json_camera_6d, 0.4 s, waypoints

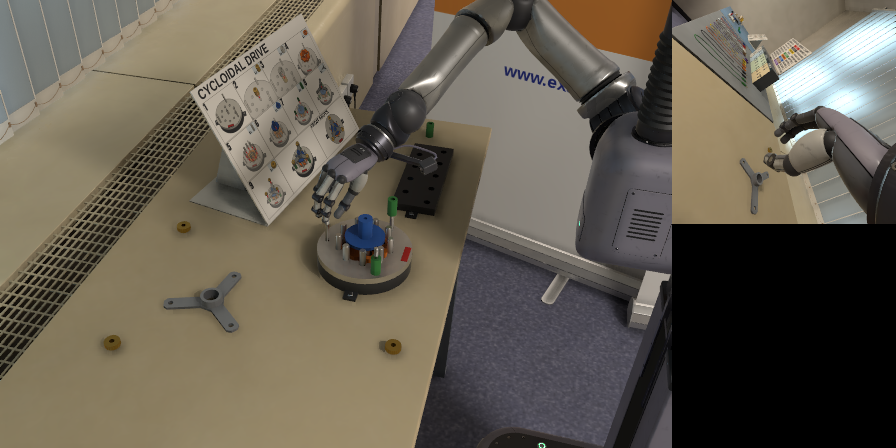R -8 -18 1163, -38 85 36, -62 6 -79, 25, tips 13 20 104, 20 58 105, 5 58 105, -8 34 55. Base. Camera 903, 0 -79 -61
{"arm": {"position": [-0.008, -0.018, 1.163], "rotation": [0.690, 0.519, -0.503, -0.616, 0.058, -0.786], "gripper": 0.025, "thumb": [0.013, 0.020, 0.104], "index": [0.020, 0.058, 0.105], "middle": [0.005, 0.058, 0.105], "ring": [-0.008, 0.034, 0.055]}, "base": [0.000, 0.000, 0.000]}

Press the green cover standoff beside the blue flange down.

{"arm": {"position": [0.012, -0.015, 1.162], "rotation": [0.918, 0.386, 0.091, -0.001, 0.231, -0.973], "gripper": 0.025, "thumb": [0.013, 0.020, 0.104], "index": [0.020, 0.058, 0.105], "middle": [0.005, 0.058, 0.105], "ring": [-0.008, 0.034, 0.055]}, "base": [0.000, 0.000, 0.000]}
